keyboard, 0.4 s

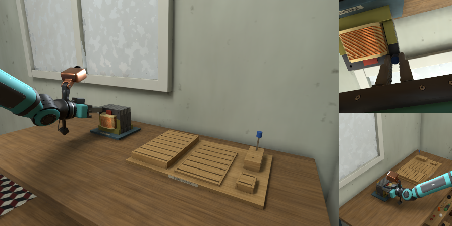R -302 218 825, 49 21 85, -87 1 50, 14. Camera 324, 0 27 96, 100 -1 0

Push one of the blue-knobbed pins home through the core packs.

> d1 z14
